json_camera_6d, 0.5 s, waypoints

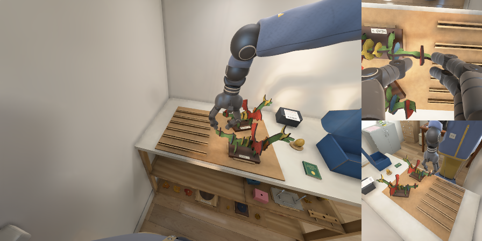R 205 22 600, 1 77 64, -96 -17 23, 33, tips 0 -29 177, 15 26 178, -15 27 179. Base. Camera 579, 0 -77 -64
{"arm": {"position": [0.205, 0.022, 0.600], "rotation": [-0.284, 0.614, -0.737, -0.959, -0.172, 0.226], "gripper": 0.033, "thumb": [0.000, -0.029, 0.177], "index": [0.015, 0.026, 0.178], "middle": [-0.015, 0.027, 0.179]}, "base": [0.000, 0.000, 0.000]}

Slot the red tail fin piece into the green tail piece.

{"arm": {"position": [0.193, -0.013, 0.518], "rotation": [-0.284, 0.612, -0.738, -0.959, -0.172, 0.226], "gripper": 0.056, "thumb": [0.000, -0.040, 0.177], "index": [0.015, 0.038, 0.178], "middle": [-0.015, 0.039, 0.178]}, "base": [0.000, 0.000, 0.000]}
